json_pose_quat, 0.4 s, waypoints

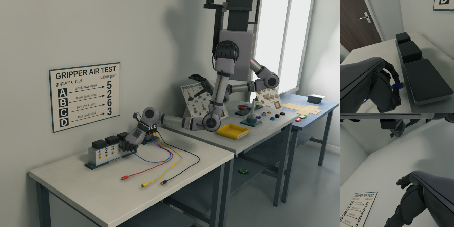R 226 -75 305, 82 54 -17, 27 -10 96, 96, tips 15 -12 123, 26 105 124, 5 106 125, -16 106 122, -40 102 103. L 490 404 44, 30 -18 -94, -31 -95 8, 0, tips 12 -36 108, 22 -57 111, 5 -45 63, -12 -43 56, -28 -40 51. Base. Camera -9 1887 746, 18 -94 -30, -98 -20 5
{"right": {"position": [0.226, -0.075, 0.305], "rotation": [0.238, 0.440, 0.625, 0.599], "gripper": 0.096, "thumb": [0.015, -0.012, 0.123], "index": [0.026, 0.105, 0.124], "middle": [0.005, 0.106, 0.125], "ring": [-0.016, 0.106, 0.122], "little": [-0.040, 0.102, 0.103]}, "left": {"position": [0.490, 0.404, 0.044], "rotation": [0.068, 0.973, -0.147, 0.164], "gripper": 0.000, "thumb": [0.012, -0.036, 0.108], "index": [0.022, -0.057, 0.111], "middle": [0.005, -0.045, 0.063], "ring": [-0.012, -0.043, 0.056], "little": [-0.028, -0.040, 0.051]}, "base": [0.000, 0.000, 0.000]}

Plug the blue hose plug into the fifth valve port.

{"right": {"position": [0.225, -0.074, 0.305], "rotation": [0.242, 0.442, 0.621, 0.600]}, "left": {"position": [0.487, 0.407, 0.052], "rotation": [0.069, 0.974, -0.147, 0.161], "gripper": 0.003, "thumb": [0.013, -0.034, 0.108], "index": [0.022, -0.060, 0.111], "ring": [-0.012, -0.042, 0.056], "little": [-0.028, -0.040, 0.050]}, "base": [0.000, 0.000, -0.001]}
